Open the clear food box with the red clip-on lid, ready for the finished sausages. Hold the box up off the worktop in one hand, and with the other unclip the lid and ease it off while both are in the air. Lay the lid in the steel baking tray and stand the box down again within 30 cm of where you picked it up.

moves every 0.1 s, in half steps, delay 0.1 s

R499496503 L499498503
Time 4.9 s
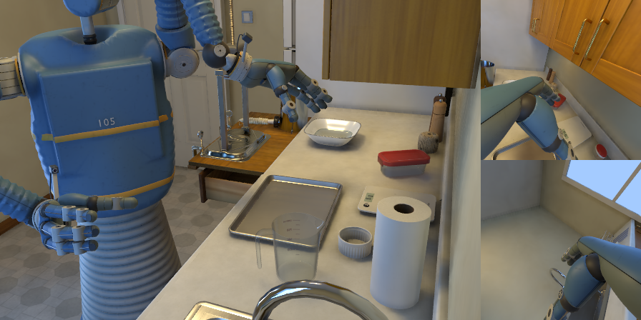C524 R422624471598489483480469407153t526483696i537667699m507668700r478668694e289575500 L545604580559566453438500422154t526517696i537333699m507332700r478331694e442473626

Ri499500500m500497500
Ri496500500m500469498r500484502
Ri493500499m501431477r500434490
Ri492500499m503416440r502407454
Ri494501499m503442434r504424417
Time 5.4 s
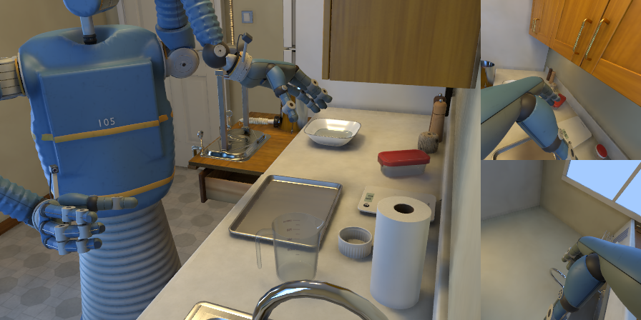C524 R422624471598489483480469407130t526483696i531666698m508610685r478618690e289574500 L545604580559566453438500422154t526517696i537333699m507332700r478331694e442473626

Rm502477455r504467429
Ri499500500
Rm501498490r500501490
Rm501499493
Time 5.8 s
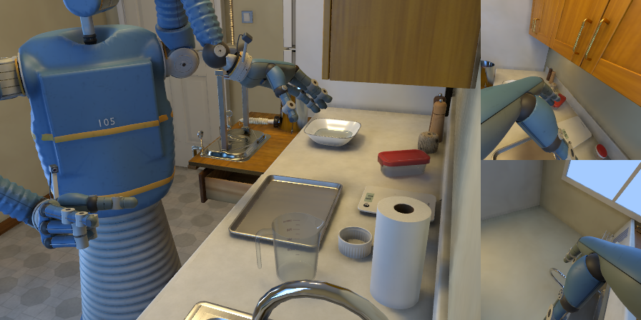C524 R421624471598489483480469407111t526482696i527668697m510570626r482564608e289574500 L545604580559566453438500422154t526517696i537333699m507332700r478331694e442473626

Rr500500499
Li502500500m501500500r500517502
Li503500500m502500500r500566490
Li504500500m503500500r502592454
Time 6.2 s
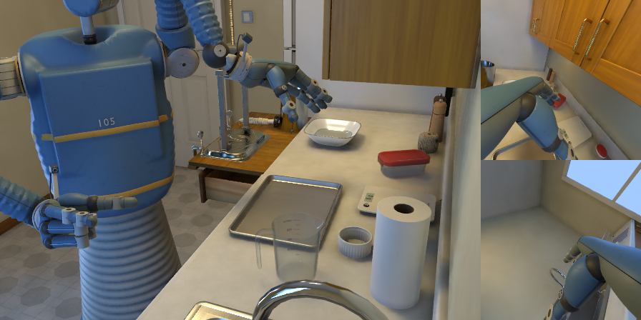C524 R422624471598489483480469407110t526482696i527667697m511570620r482564607e289574500 L545604580559566453438500422154t526517696i538333699m508332700r478345695e442473626

Lm503500500r504576417
Lr504533429
hold
Lr500499490
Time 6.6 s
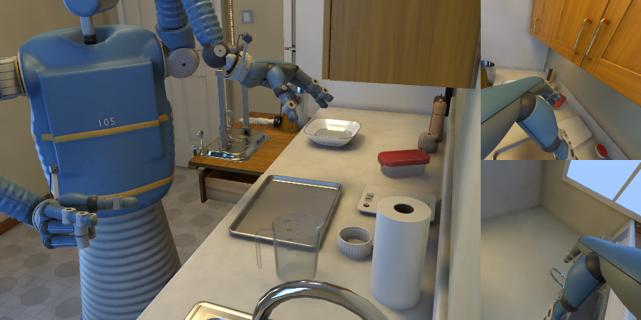C524 R422624471598489483480469407110t526482696i527667697m511570620r482564606e289574500 L545604580559566453438500422154t526518696i541333699m511332700r482436611e442473626

Rt500501500i500499500 Lt500499500i500501501m500501500
R508494512499502507500t500509502i500491503 L503504505505496502500t500491502i500513501m500509500
R521490525499508516500t500514502i500487502 L508514512513488505500t500486502i500515501m500512500
R538482542498512529500t500513501i499483501 L516526519521478508500t500487501i500511500m500512500
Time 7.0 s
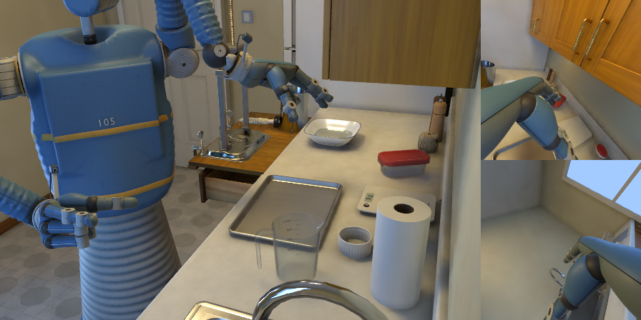C524 R422624471598491482480469407103t526487697i527662699m511570620r482564606e290573500 L545605580559567455439501421146t526513697i541343700m511338700r481435607e443474625

R552480553498514538500t500508500 L523536525527472509500m500512500
R561476559499514545500 L530546530531468510500i500504500m500505500
R567478566503512547500i500499500 L538550533531466510500t500500498m500505500
R570476569504512547500t500503498 L545552539530466508500t500497498i500503500
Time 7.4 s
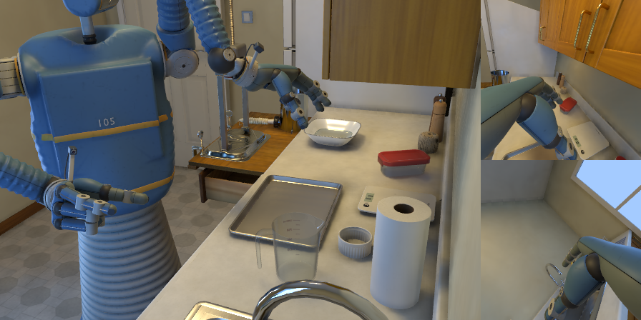C524 R430622479596512474480464409083t527499699i526647699m511570620r482564606e299561500 L549612585561576477453511413124t527501699i541351700m511350700r481435606e452479614

R573476569507508548500t500501501i501494501m500500499r500500499 L554552543529466506500t500497501i500503500m500505500r500500499
R576476572507504548500t500503500i500500501m500501500r499500500 L561554549529468504500t500497500i500501500m500501500r500501500
R579476573510500549500i500501500r500500501 L570556553526468503500t500494500i500502500m500503500r500500499
R582478574513496547500r500500501e581400541 L578558558522470500500t500488501i500505501m500505500r500500495
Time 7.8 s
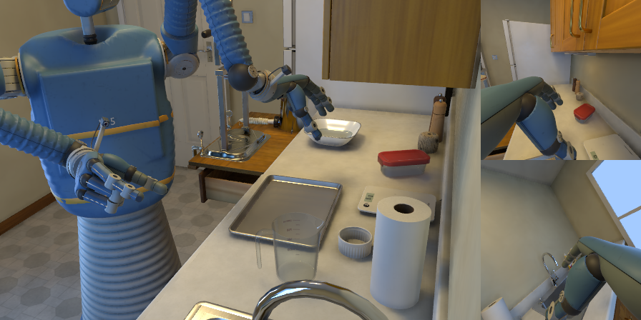C524 R442621490587539470485463408080t527502698i526646700m511570619r481564606e315545504 L559621594560580504471526408118t527498699i541354700m511354700r481436606e467490601

R584478575517492545500e571400546 L586560561518470496500t499500500i500501500m501500500r500500501
R583478573518484542500e553410546 L592560563513472494500t500505499i500498499m500496500
R582478570519478540500e538416546 L594558564507476492500r500500503
R577480563521470534500 L594556562501480488500m500498500
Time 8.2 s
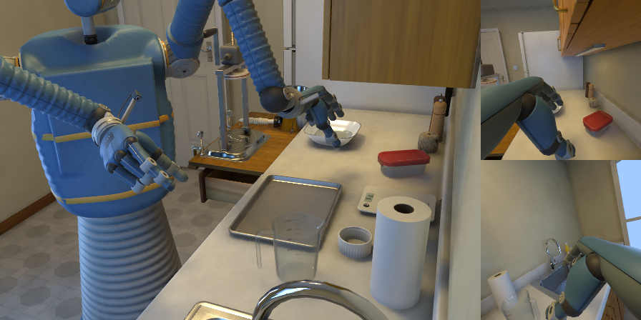C524 R455619501576560476496468405080t527503698i526647700m511570620r482564607e324533510 L572631604557579522486535407114t526495699i541355700m511355700r482436606e480501593

R572482559521466530500 L590554559496484486500
R566482551519460522500 L583550554489488485500
R562484546518458518500 L576546548484490485500e561558493
R556486540515454513500 L568544541480492485500
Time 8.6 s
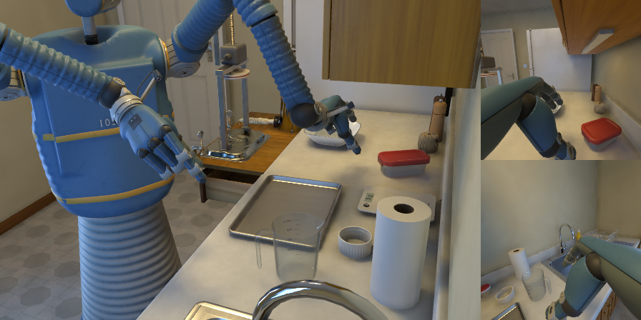C524 R468619513565576497518481403080t527502698i526647700m511571620r482564607e328521518 L588641614559576529500536407118t527498698i541354699m511353700r481435607e494514590

R552488535513454509500 L560542533477496484500
R549490528512454506500 L553538528473498486500
R545490525510454502500 L547536524472500487500
R539494521507454501500 L539534521470500488500
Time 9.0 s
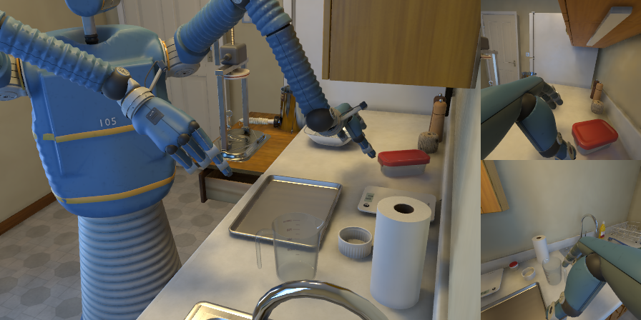C524 R479618522555580524548493412080t527502698i526647700m511571620r482564607e329516521 L601650621564574521507522403118t527498698i541354699m511353700r481435607e504520592

R536494520504454500500 L532532516470502488500
R529494515502460499500 L523526511473502491500
R523494511501470497500 L516520506479502492500
R511494504498482496500 L506512504485500496500
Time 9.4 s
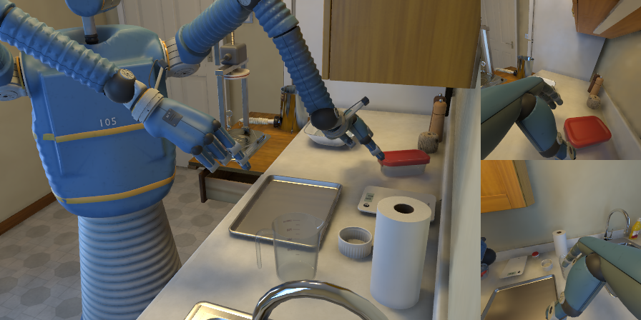C524 R485618527545579541570497428080t527502698i526647700m511571620r482564607e338509529 L608657623569572509508505400118t527498698i541353699m511353700r481435607e507521594

R502496499498492496500
hold
hold
hold
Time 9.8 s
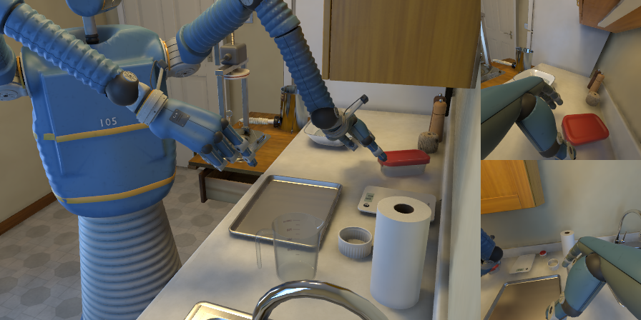C524 R486617527543579543574496433080t527502698i526647700m511571620r482564607e339510529 L609658624570571505508500400118t527498698i541353699m511353700r481435607e507521595

hold
hold
L498496501
R493496503 L496492502499502498500
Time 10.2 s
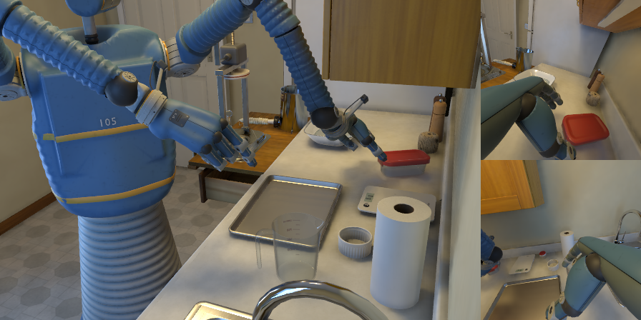C524 R486617527544579543574496433080t527502698i526647700m511571620r482564607e338510528 L609658624570571506508500400118t527498698i541353699m511353700r481435607e507521595

L496490502
hold
hold
hold
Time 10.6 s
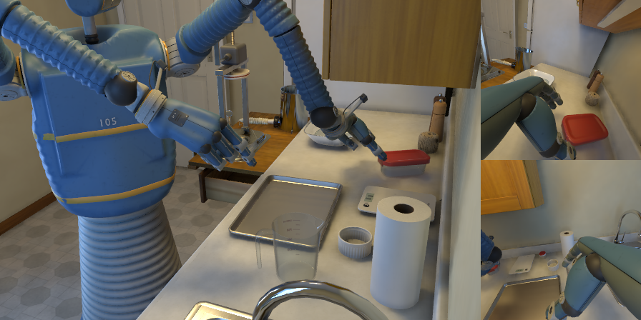C524 R486617527544579543574496432080t527502698i526647700m511571620r482564607e337510528 L608657623571571505507500400118t527498698i541353699m511353700r481435607e507520595

hold
L511514504
R495498503 L524532504
L537552504
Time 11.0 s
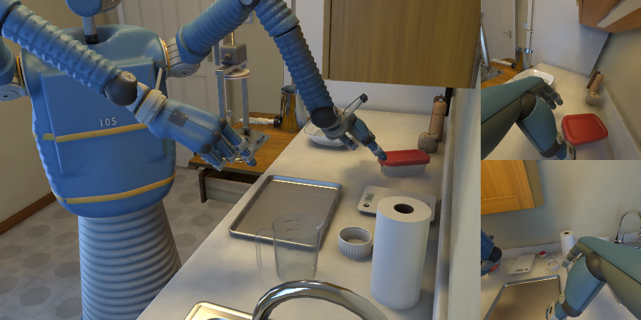C524 R486617527544579543574496433080t527502698i526647700m511571620r482564607e338510528 L609658623571571505507500400118t527498698i541353699m511353700r481435606e507521595

L546560503500500500500e546578489
L547560502
L546556505t500494500i500506500m500504500
L542548504t500486500i500514500m500512500
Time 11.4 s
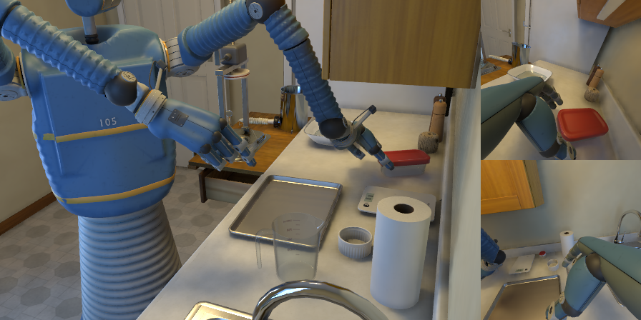C524 R486617527544579543574496432080t527502698i526647700m511571620r482564607e337510528 L617668624570571506508501400118t527498698i541353699m511353700r481435607e514532593

L538540506t500486500i500514500m500512500
L530530503t500488500i500513500m500512500
L523520502t500489500i500513500m500512500
L512510503t500490500i500512500m500512500
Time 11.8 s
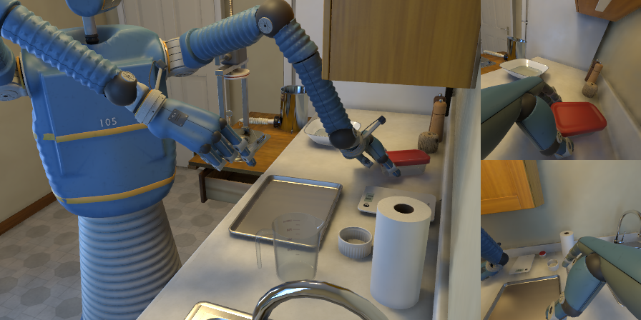C524 R486617527544579543574496432080t527502698i526647700m511571620r482564607e337510528 L624676625570571506508501400089t527483698i541369699m511366700r481435607e520541594

Lt500491500i500499500m500512500
L500504500t500504500m499512500
Li500497500m499512500
Lt500497500i500503500m499500500r500500499
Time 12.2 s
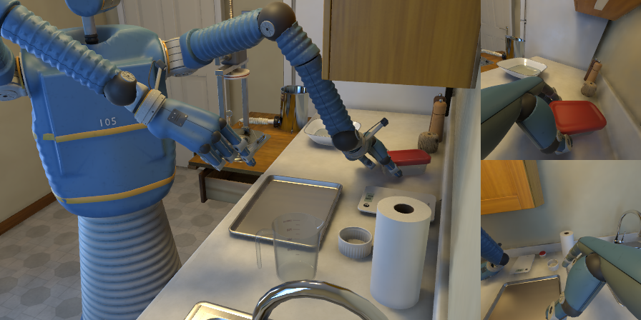C524 R486617527544579543574496433080t527502698i526647700m511571620r482564607e338510528 L626677625570571506508501400077t527479698i541373699m512379700r481435607e521543595

Lt500488499i500506500m499498499r500500496
Lt500484499i500507500m499499499r500500495
L496502502t500489499m499503500r500500495
Lt500490500i500506500m499505500r500500495
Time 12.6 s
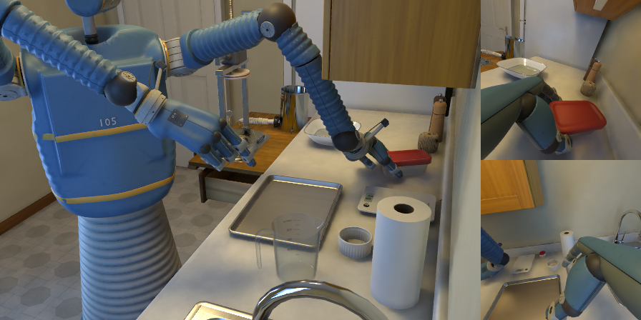C524 R486617527544579543574496432080t527502698i526647700m511571620r482564607e338510528 L626677624571571506507501400073t527475698i542376700m512378699r481435602e521543594

Lr500499495
Lt500489499r500499496
Lr500499496
Lr500499496
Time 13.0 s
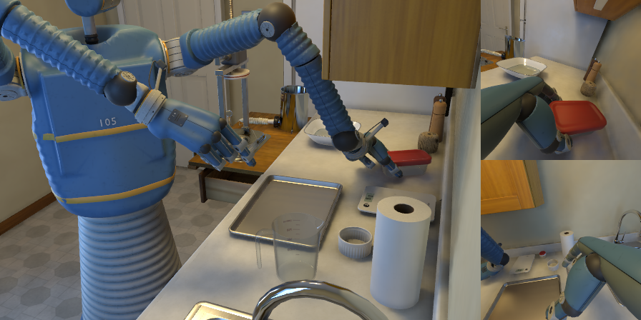C524 R486617527544579543574496433080t527502698i526647700m511571620r482564607e338510528 L626677625571571506507501400072t527476698i542376700m512379699r481434596e521543595

hold
R500500504 L492494497r500499497
R504502509 L481478487
R510504511501500502500 L470466479498504501500r500498498
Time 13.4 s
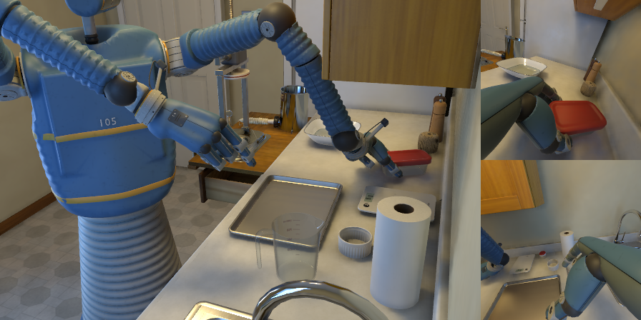C524 R486617527544579543574496433080t527502698i526647700m511571620r482564607e338511528 L626677624570571506507501400072t526476698i542376700m512378699r481433592e521542594

R509504509 L464458475500514500500
R506502508 L458458476500526500500e448466465
R506502508498500501500 L453464476502536499500
R507504510 L447466472503542501500
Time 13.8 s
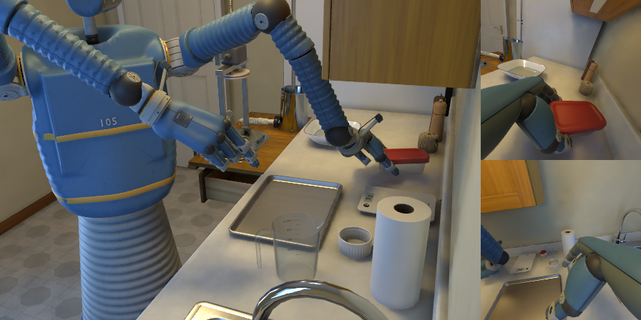C524 R488618529543579544574497433080t527502698i526647700m511571620r482564607e341510530 L620672620570571498497500400072t526476698i542376700m512378699r481431590e511534589

R508504507 L444468471504546500500
R510504506 L442472472504544500500e422498442
R509502509500500500500 L441476475505540502500e457482479
R509502509 L441478475504538503500t502490499
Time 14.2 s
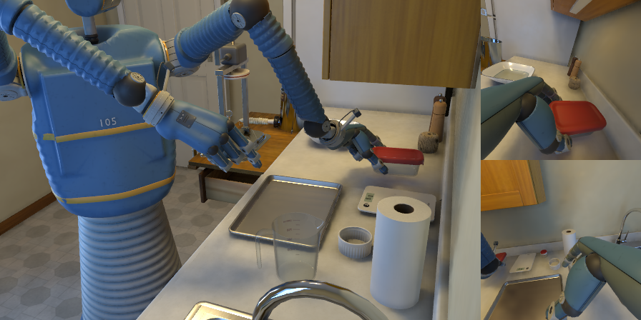C524 R490619530542580543574497433080t527502698i526647700m511571620r482564607e343510531 L613668614568571482473501404072t526476698i542376700m512378699r481431590e500532581

R509502509 L438478472503540501500
R509502509 L433478466501544502500
R508502507500500500500 L425476458501548502500
R508502507 L421476451501550502500
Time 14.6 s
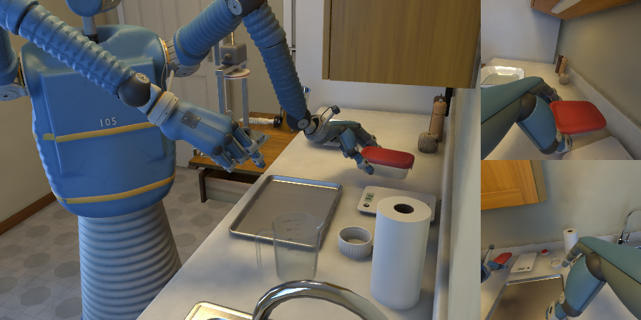C524 R492620531542580544574497433080t527502698i526647700m511571620r482564607e346511532 L601664607560573466447503415072t526476698i542376700m512379699r481431590e500521589

R508502507499500503500 L419478450501550502500
R509504509 L418478448500550500500
R509504509 L416480449501550502500
R509504509 L415480447499552503500
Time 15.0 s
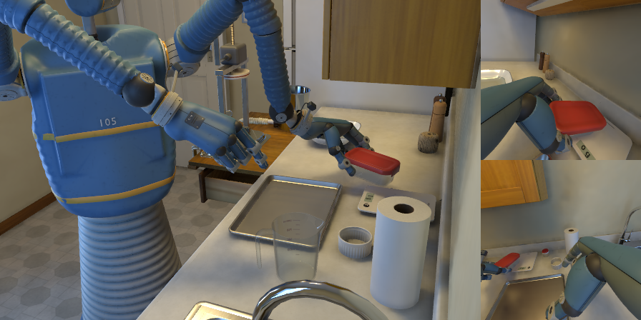C524 R494621532541580544575498434080t527502698i526647700m511571620r482564607e351509535 L586661597547574452425504434072t527476698i542376700m512379699r481431590e502514596

R508504507 L414480445499552503500e514480535
R508502507 L413480446499552503500
R508504507500500500500 L412480444500550500500
R509504509 L412480444500550500500
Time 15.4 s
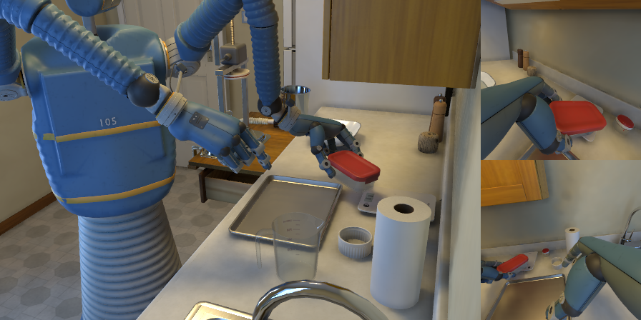C524 R496622533540580543575498433080t527502698i526647700m511571620r482564607e353510536 L571659587529575441409503459072t527476698i542376700m512379699r481431590e502509601

R509504509 L413480446501552502500
R507504510 L415482447501552502500
R507504510501500502500 L415482447501552502500e508486525
R506504508 L417480446501552502500e504490522
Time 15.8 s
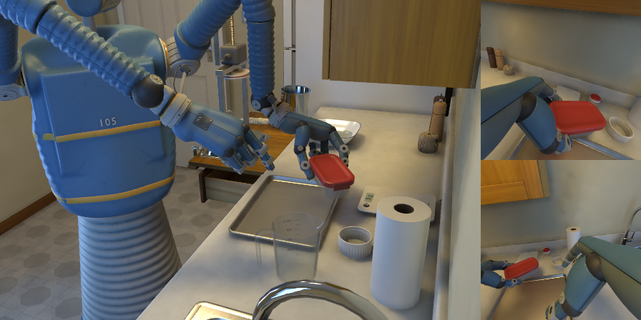C524 R498623534540581544575499434080t527502698i526647700m511571620r482564607e355511537 L555656577510576436401503487072t527476698i542376700m512379699r481431590e502506605

R508504507 L417480446499552503500e503486521
R506506508498500501500 L420480447501552502500
R506506508 L422480448501550502500
R504508509 L425478449500550500500
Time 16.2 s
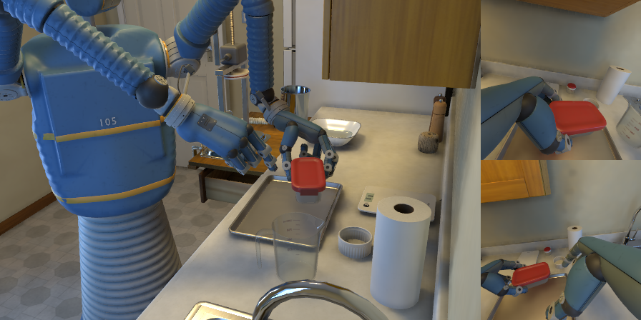C524 R500625536539581544575500434080t527502698i526647700m511571620r482564607e359510540 L540654568490577437401501517072t527476698i542376700m512379699r481431590e500502608

R504508509 L429478452500552500500
R504508509 L432478455500552500500
R504506509500500500500 L437478457501550502500e505488524
R503506507 L442476461501546502500e503490521
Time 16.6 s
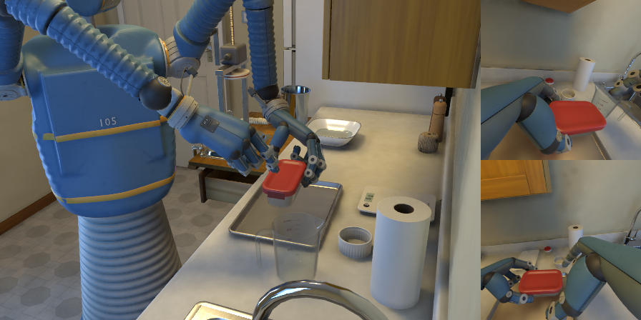C524 R501627537539581544575500434080t527502698i526647700m511571620r482564607e360512539 L527652560471577443411500545072t527476698i542376700m512379699r481431590e500499612

R501506506 L451478468500540500500e503494516
R500504504 L465480477499532498500e506498513
R497502504500500500500 L480486485499520498500
R497498504
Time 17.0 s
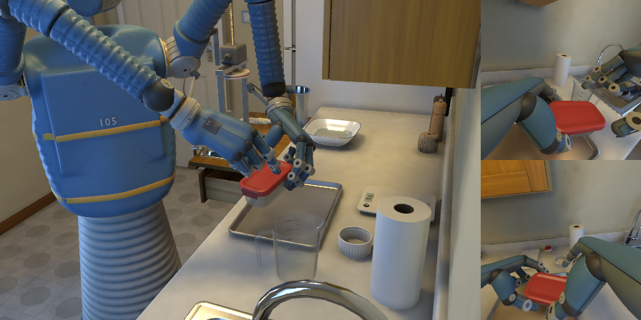C524 R502628537538581544575500434080t527502698i526647700m511571620r482564607e361513539 L518649555458578453423498564072t527476698i542376700m512379699r481431590e499496615

hold
hold
hold
L498496501
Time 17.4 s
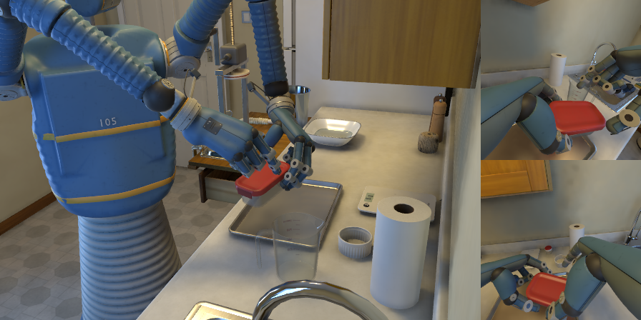C524 R503628538538581544575500434080t527502698i526647700m511571620r482564607e361513539 L517649554458578453425499566072t527476698i542376700m512379699r481431590e499496615

hold
Lt502489499i499506499
L496496500
hold
hold
